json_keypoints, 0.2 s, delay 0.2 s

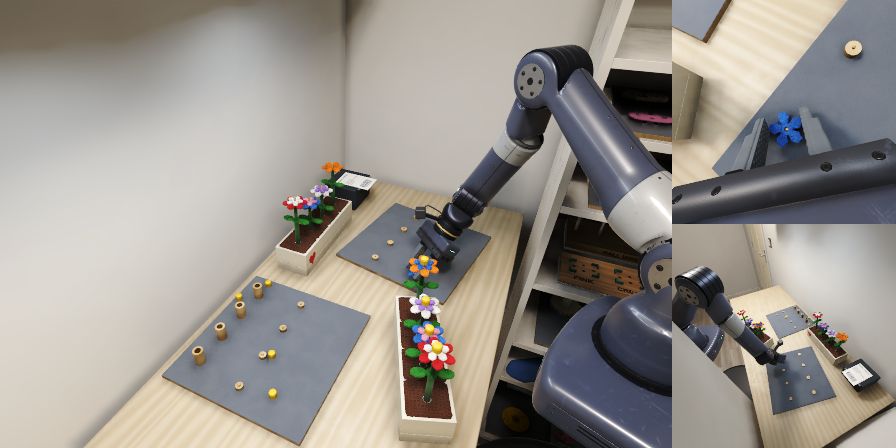R 539 -34 33, 25 50 -83, 90 -44 1, 37. Base. Camera 86 654 733, 60 -56 -57, -68 -73 -1
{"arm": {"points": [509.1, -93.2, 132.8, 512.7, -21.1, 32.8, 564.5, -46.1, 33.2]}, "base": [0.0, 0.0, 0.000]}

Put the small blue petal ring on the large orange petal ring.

{"arm": {"points": [526.8, -93.1, 175.4, 539.6, -23.8, 75.5, 580.8, -47.4, 75.7]}}
